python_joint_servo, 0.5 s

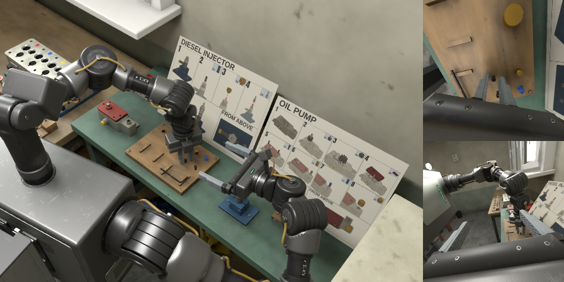R joints 15 48 19 131 -66 38 -108, 381 -235 295, 11 99 -7, 99 -11 2, 110. L joints 95 -9 -114 73 -68 12 45, 525 -38 42, 0 0 -100, 77 -63 0, 22. Torso joints 747. Camera -276 -589 1191, 59 33 -74, 48 -88 -1
right.servo_j([0.254, 0.839, 0.331, 2.282, -1.151, 0.656, -1.885])
right.gripper.move(0.110)
left.servo_j([1.667, -0.165, -1.986, 1.281, -1.178, 0.210, 0.783])
left.gripper.move(0.022)
torso.move(0.747)

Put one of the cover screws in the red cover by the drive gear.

left.servo_j([1.676, -0.162, -1.976, 1.287, -1.188, 0.214, 0.797])
left.gripper.move(0.000)
